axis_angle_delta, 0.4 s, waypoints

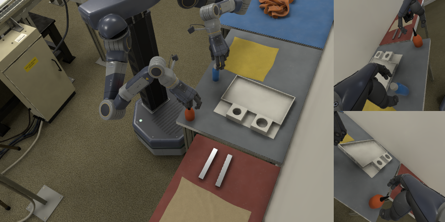R 433 -138 122, 0 0 -100, 92 39 0, 65, tips 15 7 124, 24 88 126, 6 86 125, -10 41 66, -21 39 59. L 360 118 120, 0 0 -100, -92 39 0, 54, tips 15 -12 125, 23 -81 126, 6 -82 125, -10 -40 66, -22 -39 59. Base. Camera 991 -594 1135, -48 29 -82, 66 74 -13

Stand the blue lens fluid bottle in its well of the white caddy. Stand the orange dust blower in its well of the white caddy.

right position: 0.0 0.1 -5.7; rotation: -0.14 -0.79 0.60 0.1; gripper: 5.5; thumb: 0.0 0.5 0.0; index: 0.0 -0.3 0.0; middle: 0.0 -0.3 0.0; ring: 0.0 0.0 0.0; little: 0.0 0.0 0.0
left position: 0.0 0.0 -4.5; rotation: -0.03 -0.81 0.59 0.1; gripper: 4.9; thumb: 0.0 -0.4 0.0; index: 0.0 0.2 0.0; middle: 0.0 0.3 -0.1; ring: -0.1 0.0 -0.1; little: 0.0 0.1 0.0
base: 0.0 0.0 0.0
